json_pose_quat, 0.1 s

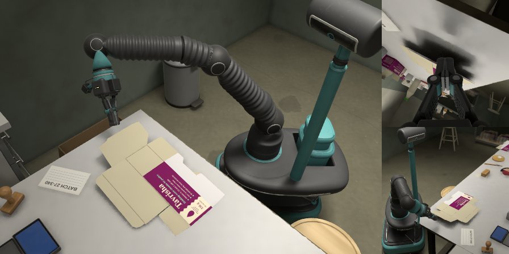R 629 268 824, -20 62 -76, -51 -73 -46, 0. Camera 386 1005 1559, 0 -70 -72, -100 -1 0
{"arm": {"position": [0.629, 0.268, 0.824], "rotation": [0.296, -0.911, 0.222, 0.185], "gripper": 0.000}}

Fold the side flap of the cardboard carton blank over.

{"arm": {"position": [0.618, 0.279, 0.804], "rotation": [0.296, -0.911, 0.222, 0.184]}}
